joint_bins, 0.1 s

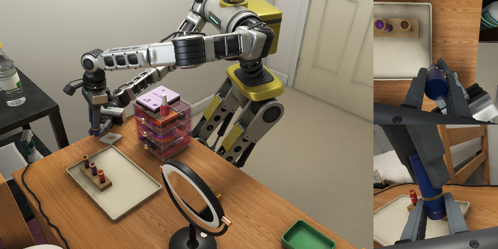R joints 43 -15 -36 40 -62 26 -105, 600 197 92, 51 86 0, 86 -51 0, 25. L joints 103 25 -116 66 -79 70 -129, 600 195 136, 18 4 -98, 23 -97 0, 26. Torso joints 351. Base. Camera 576 1144 794, -23 -76 -60, -95 30 -1

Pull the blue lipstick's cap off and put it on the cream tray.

128 128 128 128 128 128 128 0 131 128 129 128 129 132 127 0 128 128 128 128
